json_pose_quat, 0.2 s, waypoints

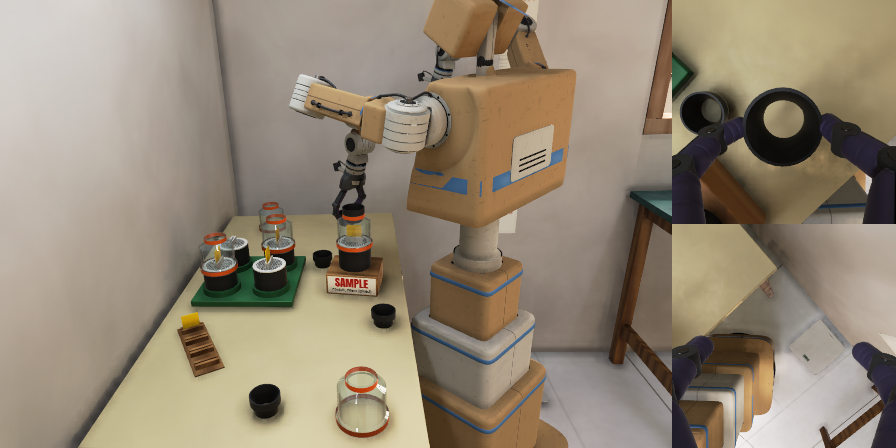R 390 -292 1125, 29 0 -96, 0 -100 0, 107, tips 0 -62 146, 0 61 147. L 402 96 900, 28 -1 -96, -1 -100 1, 50, tips 0 33 146, 0 -34 146. Base. Camera -622 1067 1431, 69 -62 -37, -68 -73 -4
{"right": {"position": [0.390, -0.292, 1.125], "rotation": [0.002, 0.989, 0.001, 0.148], "gripper": 0.107, "thumb": [0.000, -0.062, 0.146], "index": [0.000, 0.061, 0.147]}, "left": {"position": [0.402, 0.096, 0.900], "rotation": [0.004, 0.990, -0.003, 0.140], "gripper": 0.050, "thumb": [0.000, 0.033, 0.146], "index": [0.000, -0.034, 0.146]}, "base": [0.000, 0.000, 0.000]}

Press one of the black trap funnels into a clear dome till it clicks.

{"left": {"position": [0.408, 0.131, 0.939], "rotation": [-0.001, 0.990, 0.005, 0.139], "gripper": 0.035, "thumb": [0.000, 0.005, 0.137], "index": [0.000, 0.008, 0.130]}}
